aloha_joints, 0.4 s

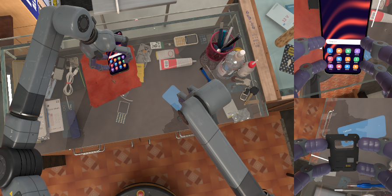R joints 72 -10 -79 62 68 -93 2, 632 226 973, -1 1 -100, 38 93 0, 43, tips 22 -31 156, 22 31 156, -22 31 156, -22 -30 156. L joints 28 65 -9 65 -99 96 -57, 614 571 1031, 14 -31 -94, 73 -61 31, 55, tips 22 36 171, 22 -38 171, -22 -38 171, -22 40 171. Torso joints 716. Camera 406 292 1952, 17 11 -98, 58 -81 1
[0.494, 1.141, -0.161, 1.141, -1.721, 1.680, -0.998, 0.37, 0.022, 0.036, 0.171, 0.022, -0.038, 0.171, -0.022, -0.038, 0.171, -0.022, 0.040, 0.171, 1.258, -0.180, -1.385, 1.078, 1.195, -1.627, 0.037, 0.28, 0.022, -0.031, 0.156, 0.022, 0.031, 0.156, -0.022, 0.031, 0.156, -0.022, -0.030, 0.156, 0.716]

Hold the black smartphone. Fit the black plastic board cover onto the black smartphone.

[0.265, 1.128, 0.068, 1.195, -1.440, 1.653, -0.993, 0.27, 0.022, 0.014, 0.162, 0.022, -0.003, 0.157, -0.022, -0.002, 0.157, -0.022, 0.002, 0.156, 1.303, -0.189, -1.289, 1.065, 1.254, -1.709, 0.169, 0.18, 0.022, -0.028, 0.155, 0.022, 0.026, 0.154, -0.022, 0.025, 0.154, -0.022, -0.025, 0.154, 0.716]
